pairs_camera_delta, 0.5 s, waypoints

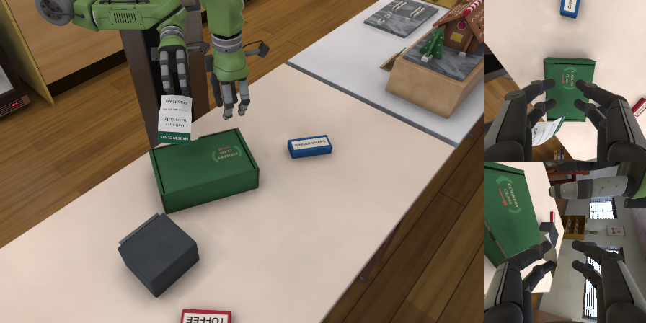R -152 -162 858, 14 88 -45, 3 -46 -89, 30, tips 18 -28 146, 18 18 146, -18 18 146, -18 -26 146. L -27 -127 849, 2 69 72, 35 67 -65, 30, tips 18 23 146, 18 -23 147, -18 -23 146, -18 23 147. Base. Camera 1570, -1 -67 -74

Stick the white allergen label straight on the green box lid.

R: position x=+9 y=+17 z=-3 rotation rx=+0.6 ry=-3.8 rz=-3.9 grip=+2 thumb thumb_x=+0 thumb_y=-1 thumb_z=+0 index index_x=+0 index_y=+1 index_z=+0 middle middle_x=+0 middle_y=+1 middle_z=+0 ring ring_x=+0 ring_y=+0 ring_z=+0 | L: position x=+0 y=+34 z=-12 rotation rx=-1.2 ry=+0.8 rz=-0.1 thumb thumb_x=+0 thumb_y=+0 thumb_z=+0 index index_x=+0 index_y=+0 index_z=+0 middle middle_x=+0 middle_y=+0 middle_z=+0 ring ring_x=+0 ring_y=+0 ring_z=+0 | base forward=+0 left=+0 turn_left=+0.0
